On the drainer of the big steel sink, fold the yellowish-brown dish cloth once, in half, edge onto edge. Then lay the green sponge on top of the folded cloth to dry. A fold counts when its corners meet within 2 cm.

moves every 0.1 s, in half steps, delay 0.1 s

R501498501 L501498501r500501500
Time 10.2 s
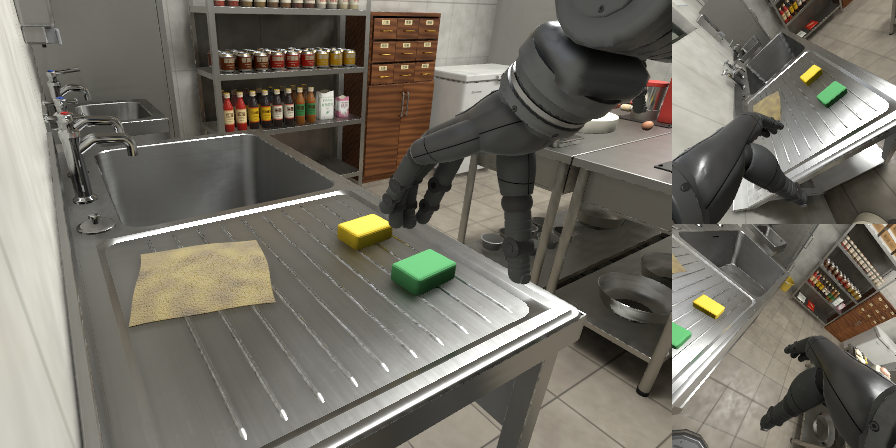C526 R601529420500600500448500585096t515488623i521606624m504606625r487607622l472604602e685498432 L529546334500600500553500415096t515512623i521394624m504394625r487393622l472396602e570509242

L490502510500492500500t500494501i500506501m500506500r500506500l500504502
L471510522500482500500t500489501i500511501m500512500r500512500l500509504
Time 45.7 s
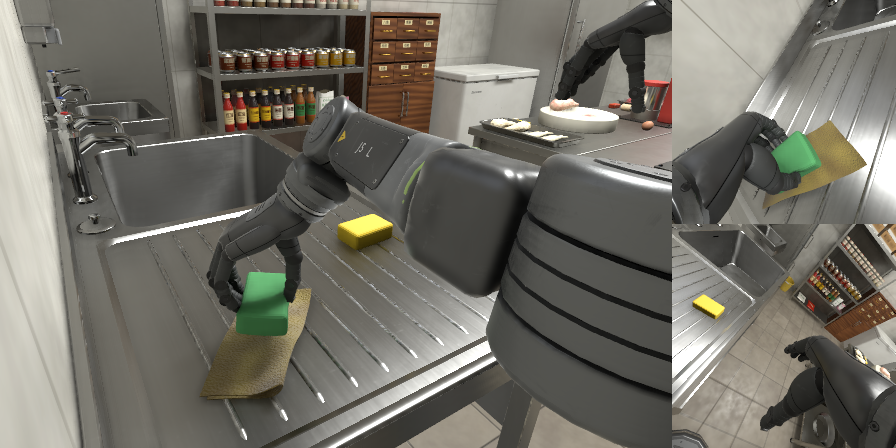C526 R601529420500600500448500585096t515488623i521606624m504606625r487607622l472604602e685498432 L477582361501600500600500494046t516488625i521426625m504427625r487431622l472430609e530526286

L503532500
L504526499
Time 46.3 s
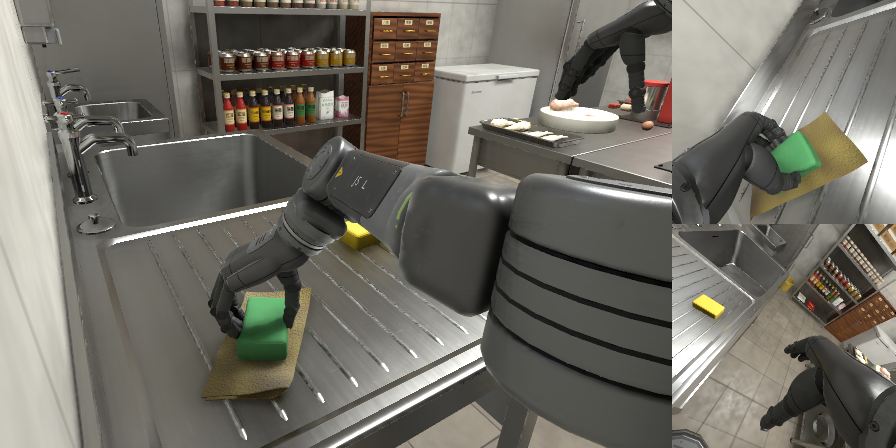C526 R601529420500600500448500585096t515488623i521606624m504606625r487607622l472604602e685498432 L477589361500600500600500494046t516488625i521426625m504427625r487431622l472430609e530527286

hold
L504496499t499496499i501500500m500499500r501500499l500498501
L507496499t499501500i501494501m500493501r500492500l500492501
Lt499506500i500487500m500486500r500483500l500485501
L507496499t500508500i500487500m500486500r500483500l501484499
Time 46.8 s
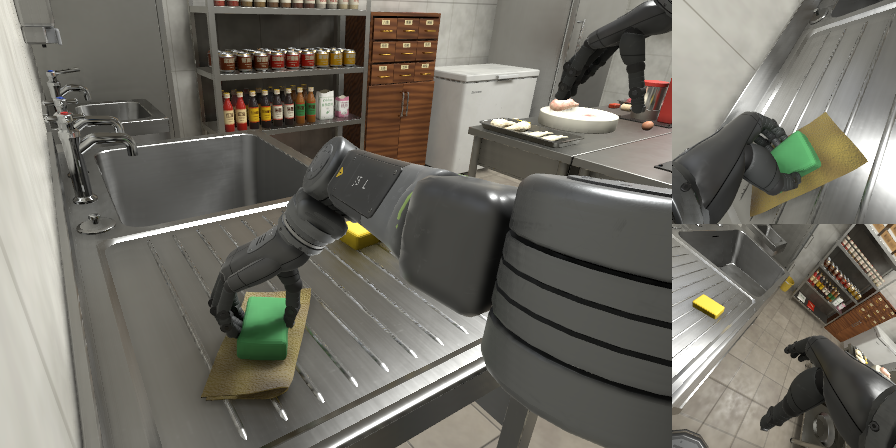C526 R601529420500600500448500585096t515488623i521606624m504606625r487607622l472604602e685498432 L478589361500600500600500494049t515488624i521424626m504424625r487428622l472427610e530527286

Lt500507499i500490499r501486499
L506490500t500504500r500494499l501495499
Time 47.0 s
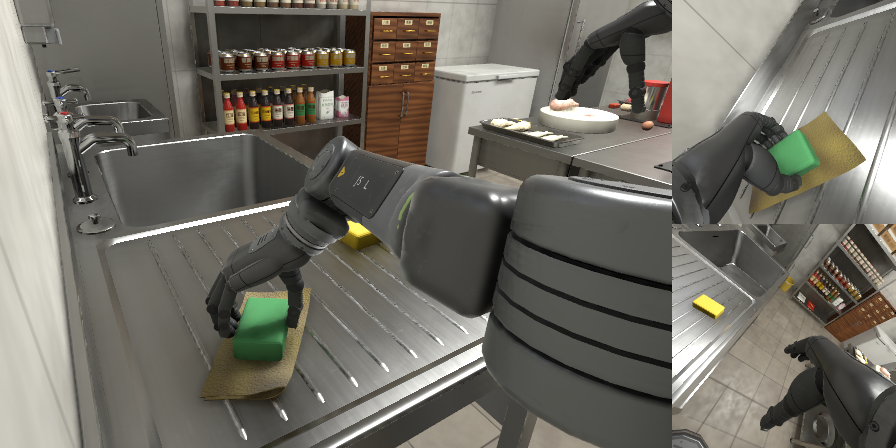C526 R601529420500600500448500585096t515488623i521606624m504606625r487607622l472604602e685498432 L478589361500600500600500494063t515493625i521415626m504414626r487416623l472415610e530527286

L503470500t500501500i500499500l500497499
L506444500l499497499
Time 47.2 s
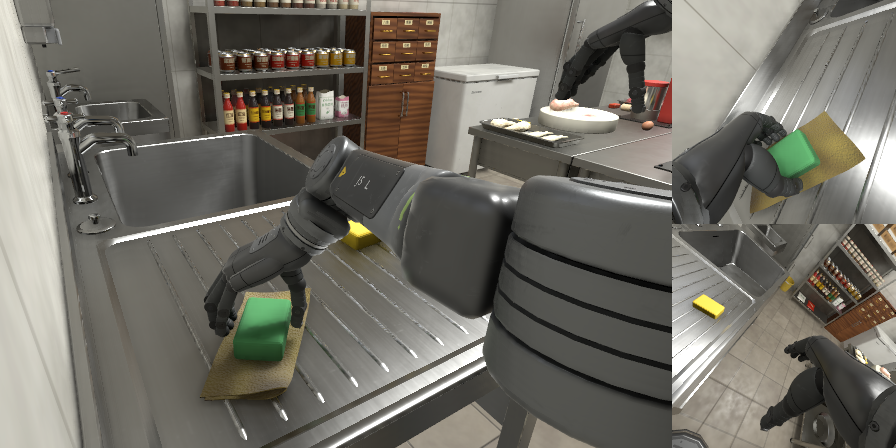C526 R601529420500600500448500585096t515488623i521606624m504606625r487607622l472604602e685498432 L478589361500600500600500495071t515496624i521410625m504411625r488410622l473411609e530527286

L508418500
L516408499
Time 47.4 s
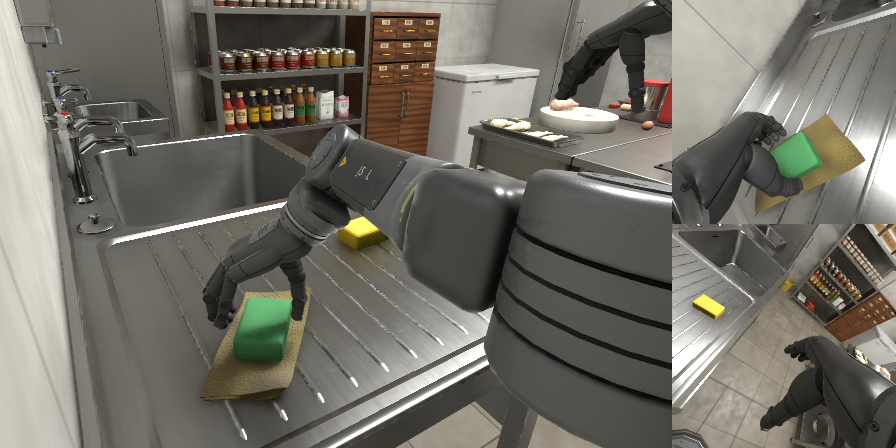C526 R601529420500600500448500585096t515488623i521606624m504606625r487607622l472604602e685498432 L478583361500600500600500494071t515496624i521410625m504411625r487410622l473412609e531525285

L531406498
L547410497
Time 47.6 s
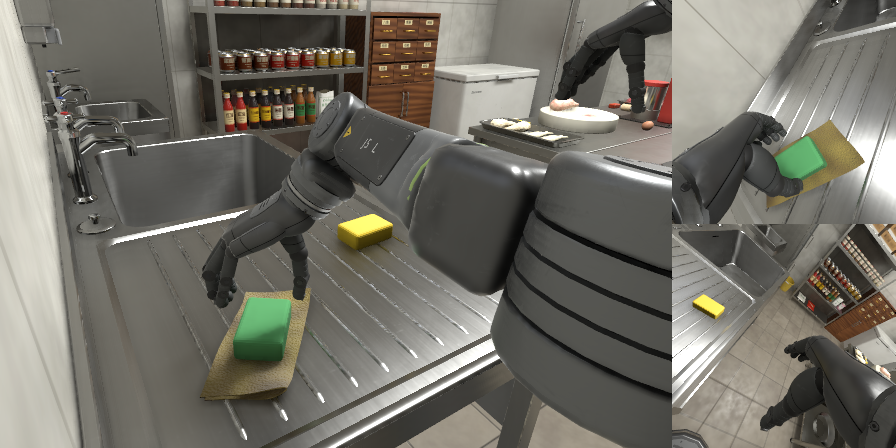C526 R601529420500600500448500585096t515488623i521606624m504606625r487607622l472604602e685498432 L479576361500600500600500495070t515496624i521411625m504411625r487410622l473411609e531524285

L560418496
L564426497
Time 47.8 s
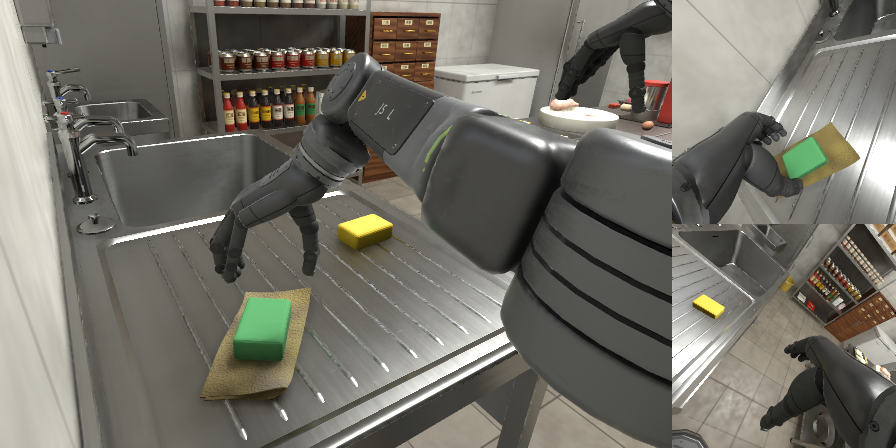C526 R601529420500600500448500585096t515488623i521606624m504606625r487607622l472604602e685498432 L483567361500600500600500494070t515496624i521411625m504411625r487410622l473411609e532522283

L558440497e504492493
L544454497
